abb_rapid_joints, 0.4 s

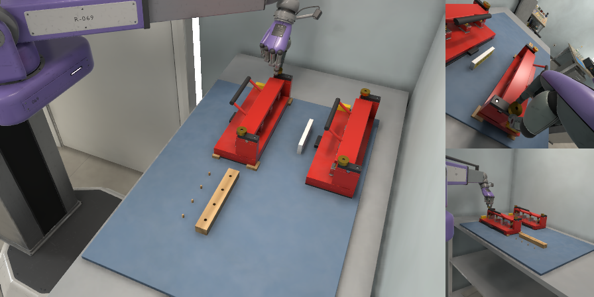R joints -47 87 307 -27 -113 131, 604 466 130, 0 0 -100, 2 -100 0, 5, tips 15 28 122, 16 63 122, 7 32 70, -8 28 64, -17 31 56. Torso joints 668. Base. Camera 943 -554 820, -33 64 -69, 89 46 0
MoveAbsJ [-46.9,87.4,306.7,-27.0,-113.1,130.8], vmax, fine, tool0;
g_MoveTo 4.6;
Set_thumb [14.7,27.9,122.0];
Set_index [16.0,62.8,122.2];
Set_middle [6.7,32.3,70.0];
Set_ring [-8.0,28.2,64.1];
Set_little [-17.2,31.1,56.4];
Set_torso [668.0];
Set_base [0.0,0.0,0.0];

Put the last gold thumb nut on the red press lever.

MoveAbsJ [-48.1,87.2,277.9,-32.4,-105.0,116.1], vmax, fine, tool0;
g_MoveTo 6.3;
Set_thumb [15.2,27.3,122.0];
Set_index [15.8,64.0,122.3];
Set_middle [6.6,32.3,69.9];
Set_ring [-8.0,28.7,63.6];
Set_little [-16.7,31.2,57.1];
Set_base [-0.1,0.0,0.0];
